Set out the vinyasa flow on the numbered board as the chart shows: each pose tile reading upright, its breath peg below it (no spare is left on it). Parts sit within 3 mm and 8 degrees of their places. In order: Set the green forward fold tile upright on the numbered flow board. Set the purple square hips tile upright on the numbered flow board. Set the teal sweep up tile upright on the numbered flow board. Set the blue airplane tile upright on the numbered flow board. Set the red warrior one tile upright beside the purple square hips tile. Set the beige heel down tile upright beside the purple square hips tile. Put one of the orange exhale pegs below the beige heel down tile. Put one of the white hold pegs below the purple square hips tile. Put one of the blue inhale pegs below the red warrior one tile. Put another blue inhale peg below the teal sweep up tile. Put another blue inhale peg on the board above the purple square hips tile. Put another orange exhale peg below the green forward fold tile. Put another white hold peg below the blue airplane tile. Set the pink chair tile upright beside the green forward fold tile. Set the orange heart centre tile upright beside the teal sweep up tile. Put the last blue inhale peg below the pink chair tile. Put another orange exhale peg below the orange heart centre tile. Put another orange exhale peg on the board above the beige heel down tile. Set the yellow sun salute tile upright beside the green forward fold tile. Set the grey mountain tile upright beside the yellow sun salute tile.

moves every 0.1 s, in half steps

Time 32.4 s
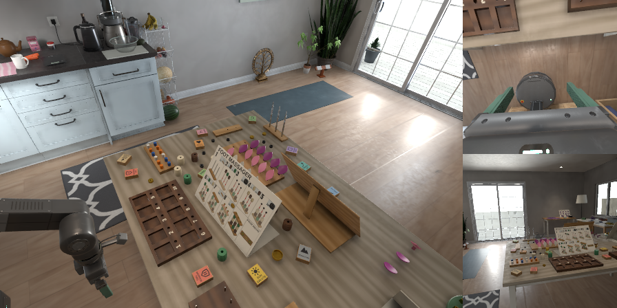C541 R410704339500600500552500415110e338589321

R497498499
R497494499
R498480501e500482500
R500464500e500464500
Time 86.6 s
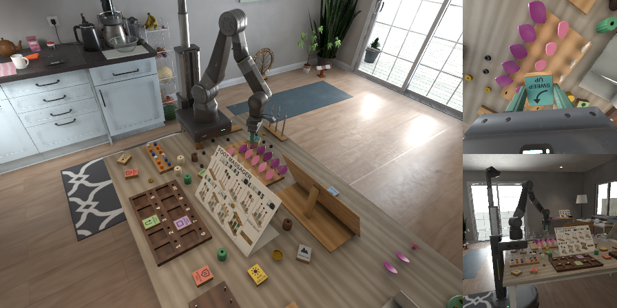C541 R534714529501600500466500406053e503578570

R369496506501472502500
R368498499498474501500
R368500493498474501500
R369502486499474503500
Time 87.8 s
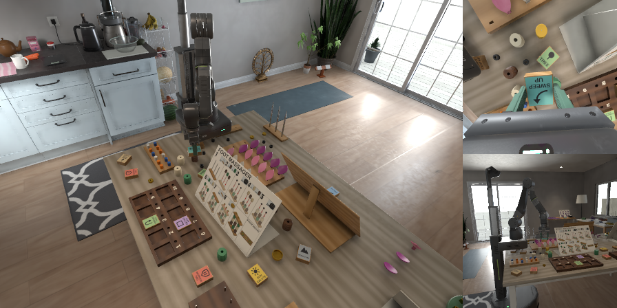C541 R457720507501600500525500403053e470580549

R426530392499472503500
R435532386501474502500
R444534382500476500500
R450536382498478501500
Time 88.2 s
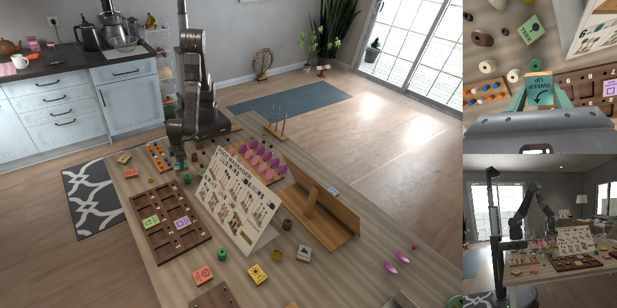C541 R443726483501600501543501410053e463591530

R454542385498482501500
R456548391498486501500
R465560408498492501500
R474566431
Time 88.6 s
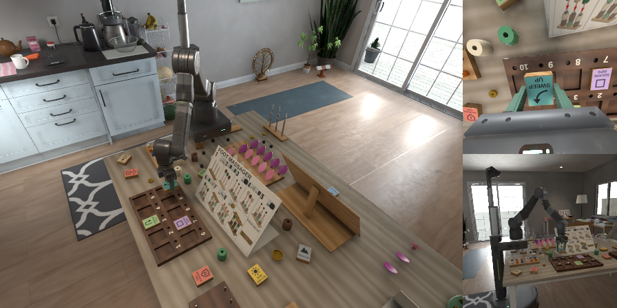C541 R433737460500600501553501415053e457607514

R487560462
R496544489498500501500
R501526502
R501512502
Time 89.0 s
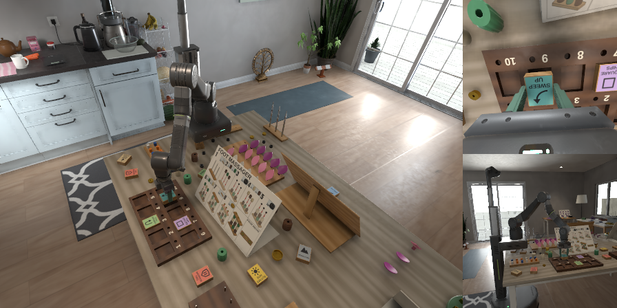C541 R431747456500600500553500415053e455615507

R501504502
hold
hold
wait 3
R503498503
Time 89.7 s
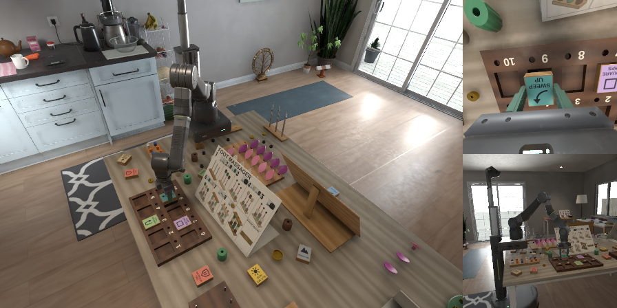C541 R432748455500600500553500415053e455616507

R504498505
R503498503
hold
hold
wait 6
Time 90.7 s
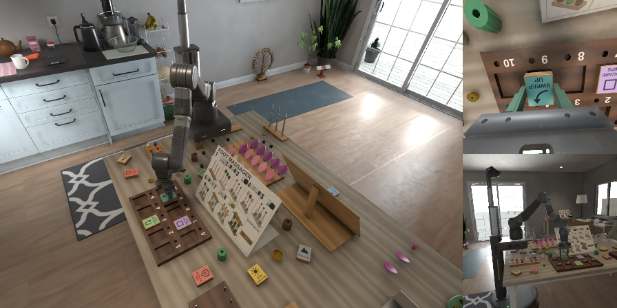C541 R432748456500600500553500415053e456616507

R501502502
R503508501
R503510501
R501508502
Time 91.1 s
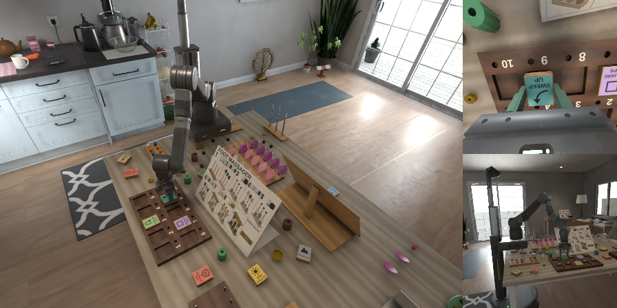C541 R432750455500600500553500415053e456617506

R501508502499498498500
R501510502
R499510503500500500500
R500508504
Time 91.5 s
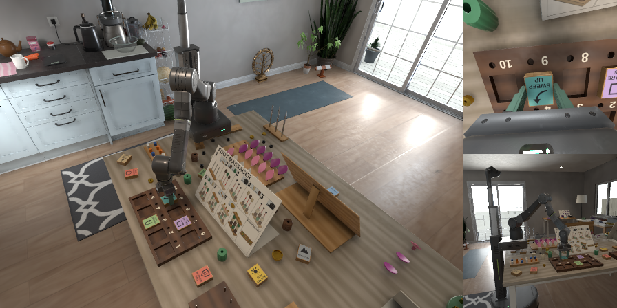C541 R432753455500600500554500416053e455619505

R501508504
R501510504
R501510502
R501510502
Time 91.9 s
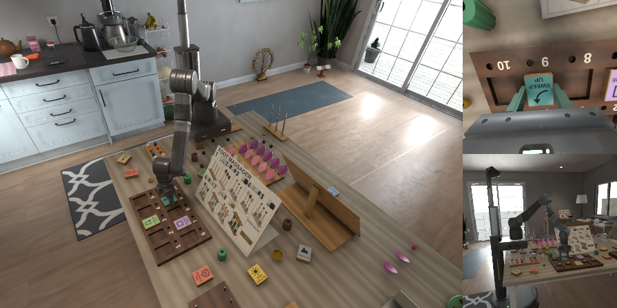C541 R432755456500600500554500416053e455620504

R501498502
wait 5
R501498502500500500510
R499498503500500500508
hold
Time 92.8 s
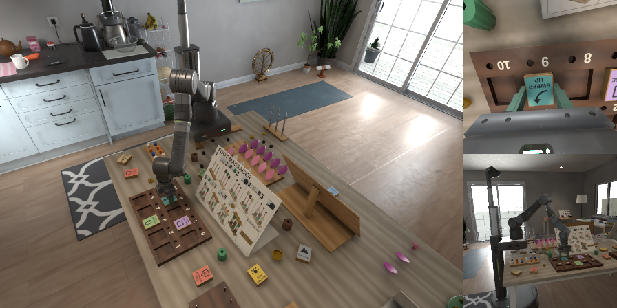C541 R432755456501600500554500416053e455620504

hold
R501498502
hold
hold
R501484502
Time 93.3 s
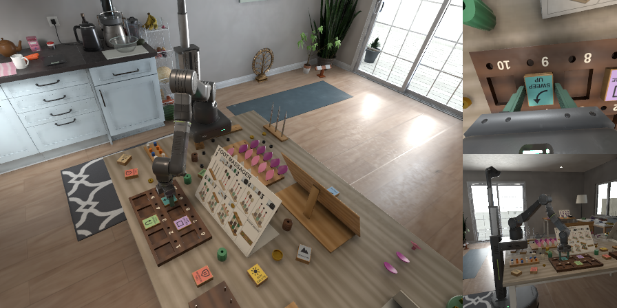C541 R432755456501600501554500416061e455620504

R501466502
R504440505
R507416508500500500525
R519394510500502500500
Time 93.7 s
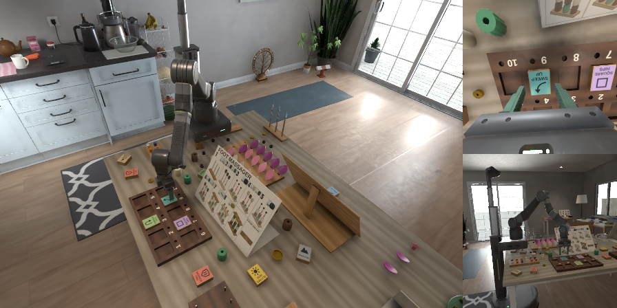C541 R433740456500600500553500415061e456612509

R534382514500506500500
R552382522501510497500
R566388530502514495500
R579398535504518494500
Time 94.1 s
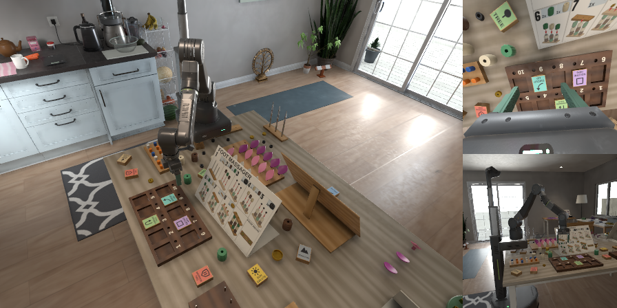C541 R445716461503600501546500411086e463596524

R589406539504520494500
R597416543503524492500
R602422543503526492500
R606428543503526492500
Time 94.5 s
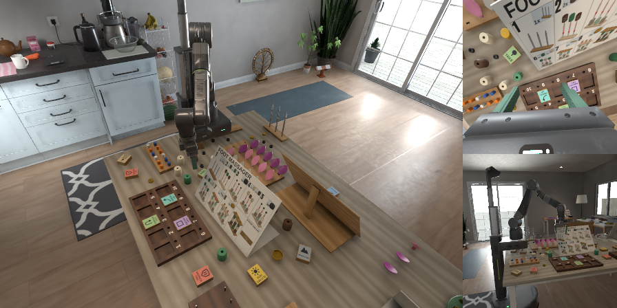C541 R466698469508600502529500404086e471585539

R609430545503524492500
R609432546503524490500
R609432545503526490500
R612438541503526490500
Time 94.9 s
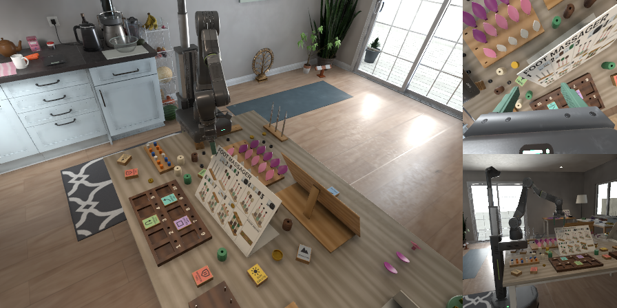C541 R489684478514599501511500401086e477577555

R616444537501526491500
R622452535501526491500
R625458532501526491500
R629468526501526491500
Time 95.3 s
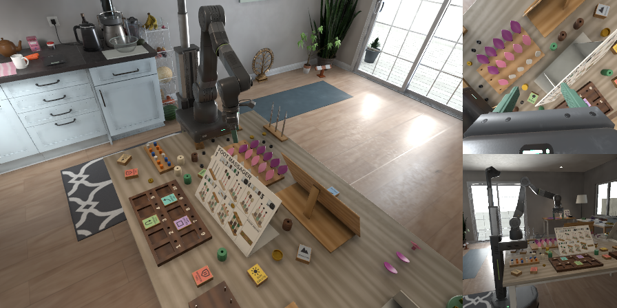C541 R515674485519598499492500400086e481574565

R632478522498526490500
R632488518498524490500
R633498513498524490500
R634512506498526490500
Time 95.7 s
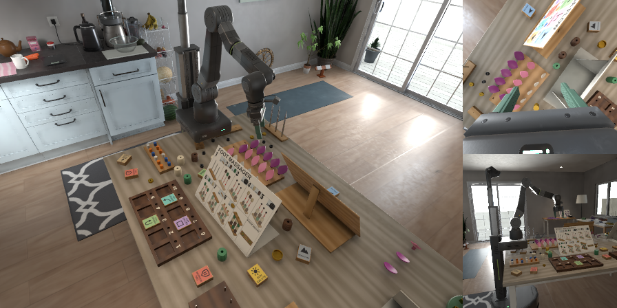C541 R543672489525597493474500404086e489575567

R634522500496526491500
R630532495497526493500
R628540491497526493500
R624548487496526491500
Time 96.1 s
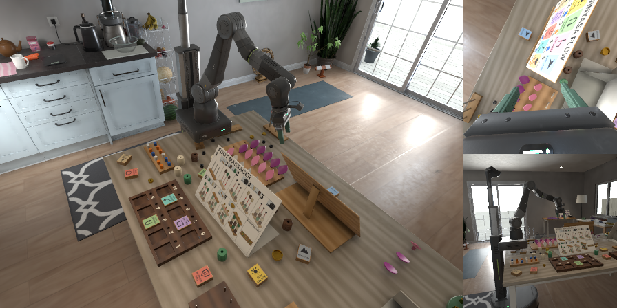C541 R571679488527595486455500411086e503580563

R621556484494524491500
R615562480494524491500
R613566476494526491500
R611568475494526491500
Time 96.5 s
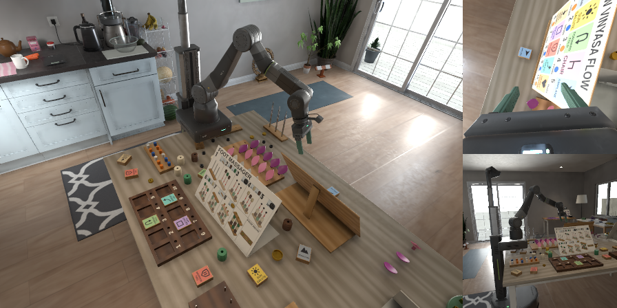C541 R596692484529593478439500420086e521591556

R611570477494526491500
R609574476493526492500
R606576474493526492500
R599584477493524494500
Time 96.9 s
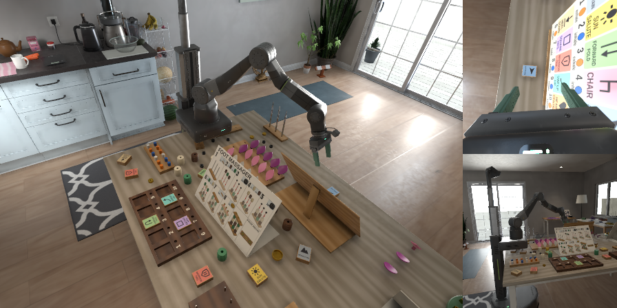C541 R619708479528591469425500434086e539608552

R592592478493522494500
R580602479493518494500
R566612482494514496500
R549616487497510497500
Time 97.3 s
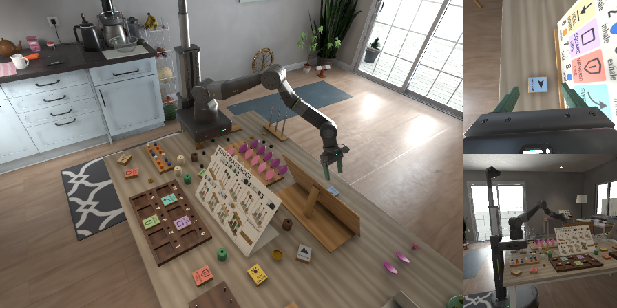C541 R636730475526589462417500444086e555632549

R530616490497506497500
R515596494
R503568497
R497538499
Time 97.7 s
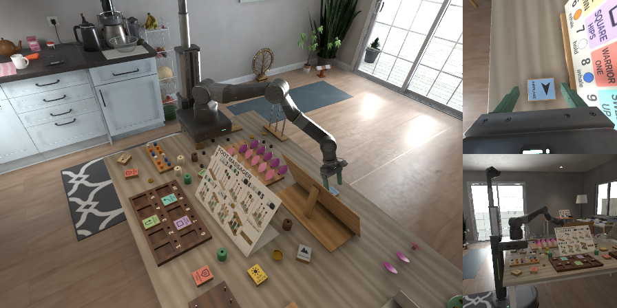C541 R639748475526588461416500445086e561649547

R497520499
hold
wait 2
R496498501
hold
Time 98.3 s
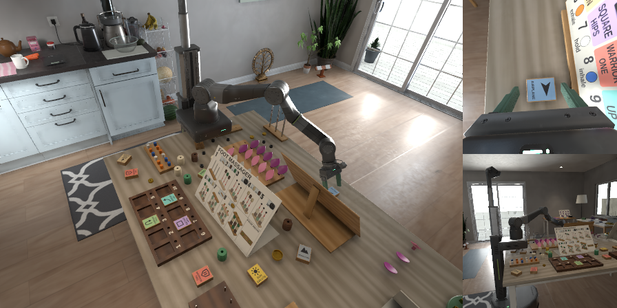C541 R639750474526588461416500445086e561652547

R498500501500500500494
R497512499
R495528498
R494532496
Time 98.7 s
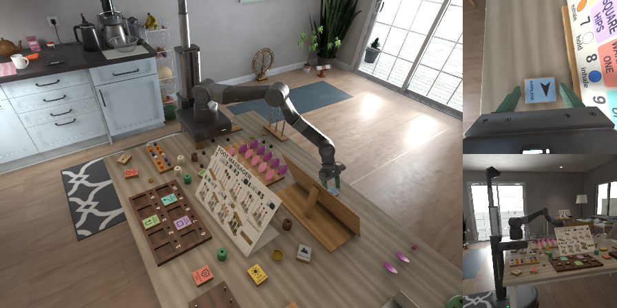C541 R639754474526588461416500445080e562654546

R497524499
R498510501
hold
hold
R496498501500502500476
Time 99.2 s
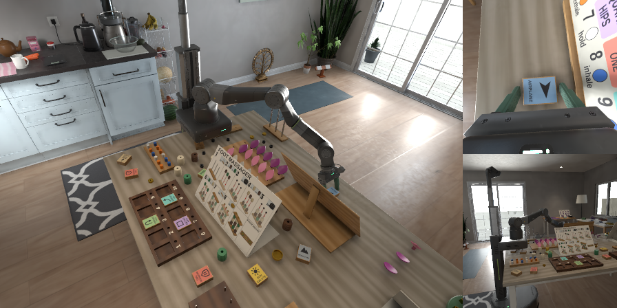C541 R639756474526588461416500445080e562657546

hold
R498498501500500500500
hold
hold
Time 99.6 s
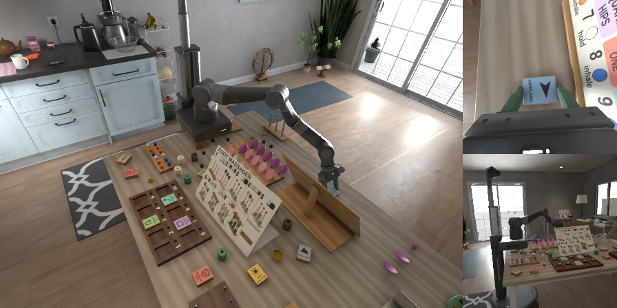C541 R639756474526588461416500445067e562657546

hold
hold
hold
R496498500
R495498498
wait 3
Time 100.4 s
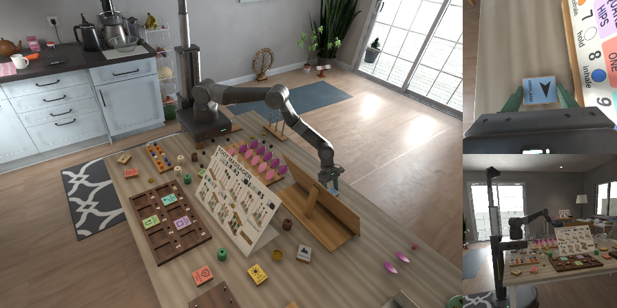C541 R639756474526588461416500445067e562657546

R496476501
R496450501
R494414502
R490390502
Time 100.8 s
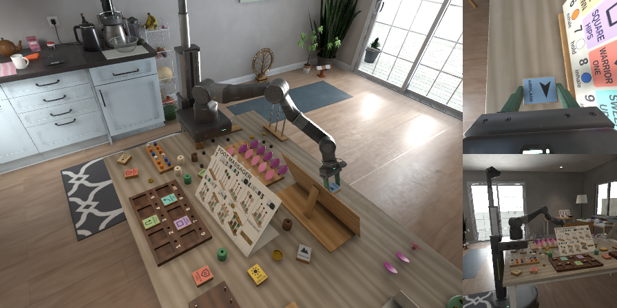C541 R638744474526588461416500445067e560649546

R480368499
R471360497
R455360496
R442366495
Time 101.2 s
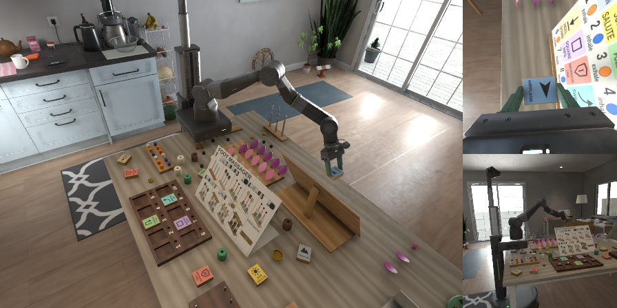C541 R631715473526588461416500445067e552628549

R427374495
R413384494
R398396494
R385410493
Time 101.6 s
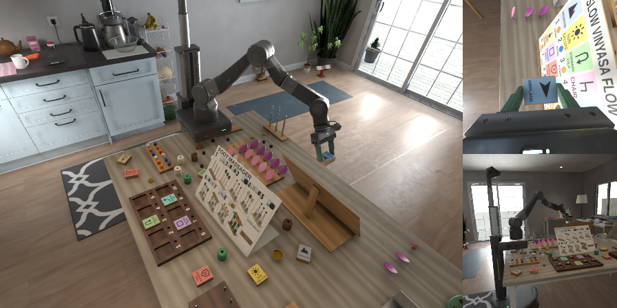C541 R612692472526588461416500445067e537606552

R376424492
R369438490
R362452489
R357462489
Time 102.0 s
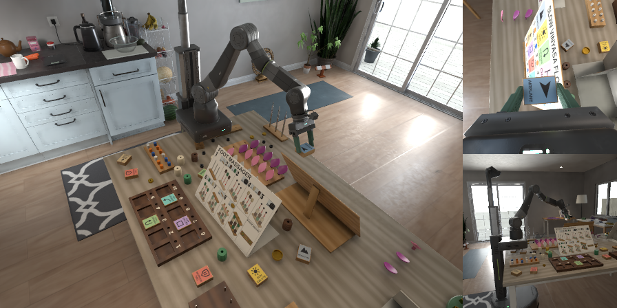C541 R584679470526588461416500445067e517589556

R355470489
R356478491
R356486491
R355494489
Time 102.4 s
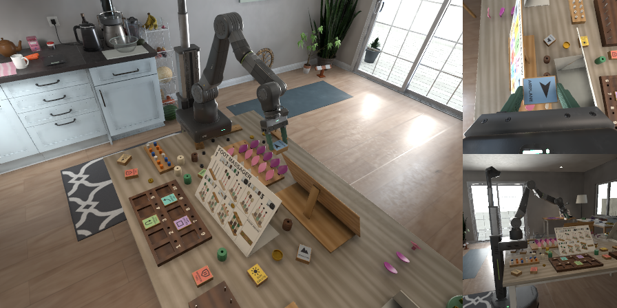C541 R553676467526588461416500445067e500580560

R355500489500502500500
R356506491
R356512491
R356518491
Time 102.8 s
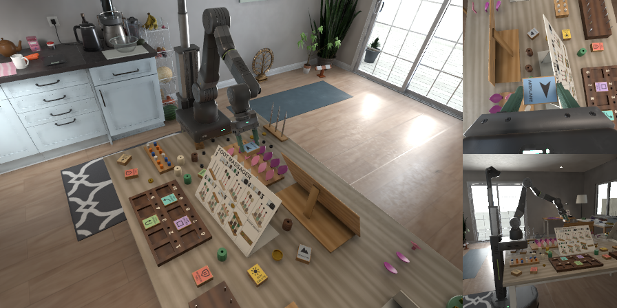C541 R523678465526588460416501446067e486576563

R356524491
R358530490
R361538492
R363542491
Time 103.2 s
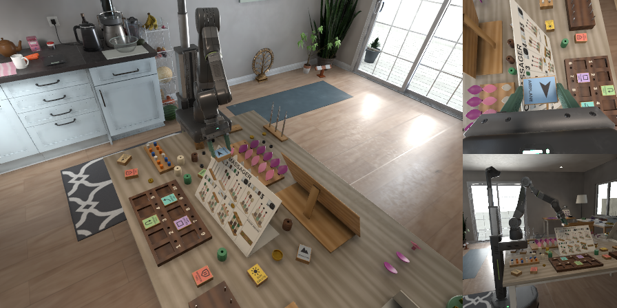C541 R492685463526588460416501446067e477575560

R365548492
R368554493
R370560492501502502500
R371562491
